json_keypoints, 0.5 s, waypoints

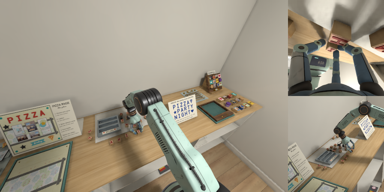R 476 40 23, -50 -16 -85, 9 -99 14, 26, tips 0 -39 146, 10 7 146, -10 7 146. Base. Camera 49 177 736, 73 -30 -62, -38 -93 0
{"arm": {"points": [535.9, 59.5, 125.1, 474.5, 63.0, 19.5, 478.5, 17.2, 25.9], "thumb": [0.0, -39.2, 146.4], "index": [9.7, 6.9, 146.3], "middle": [-10.5, 6.6, 146.1]}, "base": [0.0, 0.0, 0.000]}

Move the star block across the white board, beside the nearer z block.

{"arm": {"points": [535.9, 59.5, 125.3, 474.3, 65.6, 19.3, 478.7, 14.6, 26.4], "thumb": [0.0, -43.2, 146.6], "index": [11.4, 6.9, 146.4], "middle": [-12.3, 7.2, 146.2]}}
